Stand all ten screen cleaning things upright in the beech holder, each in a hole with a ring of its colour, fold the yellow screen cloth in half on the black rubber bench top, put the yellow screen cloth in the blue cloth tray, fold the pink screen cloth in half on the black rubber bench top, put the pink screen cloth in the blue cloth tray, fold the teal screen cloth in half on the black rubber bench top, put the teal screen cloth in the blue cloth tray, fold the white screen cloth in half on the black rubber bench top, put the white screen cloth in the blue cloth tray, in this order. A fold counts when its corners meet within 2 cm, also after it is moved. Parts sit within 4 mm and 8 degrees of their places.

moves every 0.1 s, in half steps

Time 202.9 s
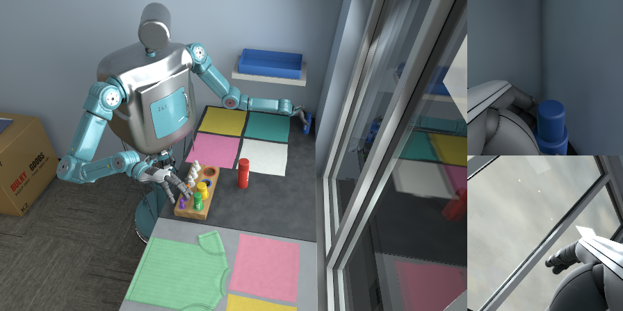C543 R455703417562567458556426463096t515488623i521606624m504606625e349722464 L604778623562576483473500404034t515479624i521431625m504430626e495735613

Li499506499
hold
hold
L500496500
L499492498
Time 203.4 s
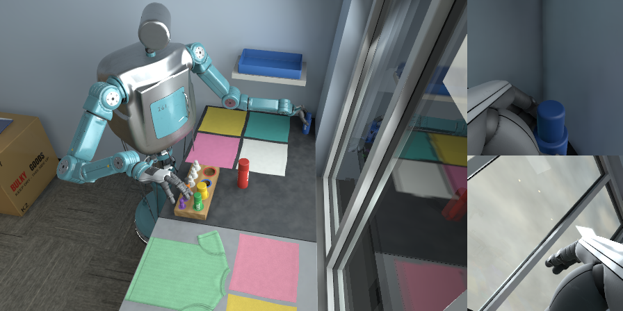C543 R455703417562567458556426463096t515488623i521606624m504606625e349722464 L604778623562576483473500404034t515479625i521431625m504430625e495735614

L495488496500502500500
L491484494
L486484485502506499500
L481486477500508500500t501488498m500505499
L474492469500512500500t501486497i500507498m500506499
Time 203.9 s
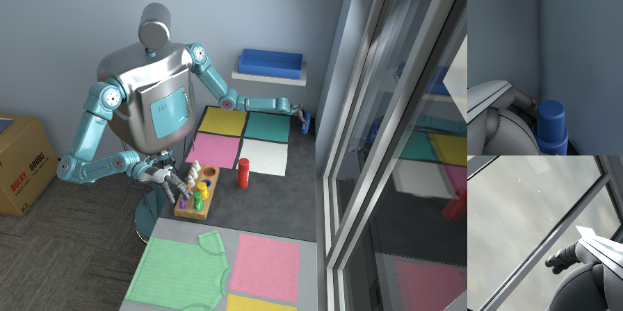C543 R455703417562567458556426463096t515488623i521606624m504606625e349722464 L601775620562576480470500405034t515479625i521430625m504430625e491738614

L470494464501514502500t501485497i500508498
L469498463501514502500t501484497i500509498m500507498
L472498468500514500500
L478498473500510500500
L483498480500508500500
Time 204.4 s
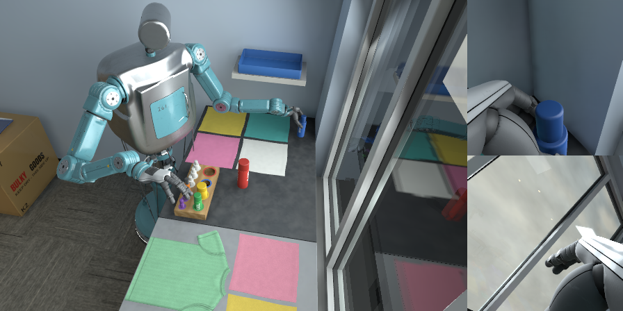C543 R455703417562567458556426463096t515488623i521606624m504606625e349722464 L594774611559577474459501409033t516479625i521431625m504430626e484742614

L490498488500506500500
L493500493
hold
hold
L500498500
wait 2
L498500497500502500500
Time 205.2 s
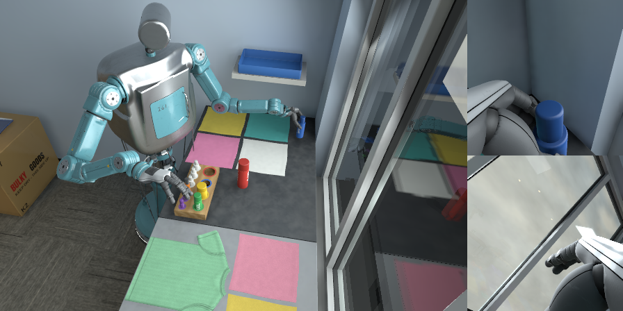C543 R455703417562567458556426463096t515488623i521606624m504606625e349722464 L593774609558577472456501410033t516479625i521431625m504430626e482743614

L496498493500504500500
L493498485500508500500e495504510
L489498479500512500500e491504513
L484498470500516500500e486506511
L479496463500518500500e485506510
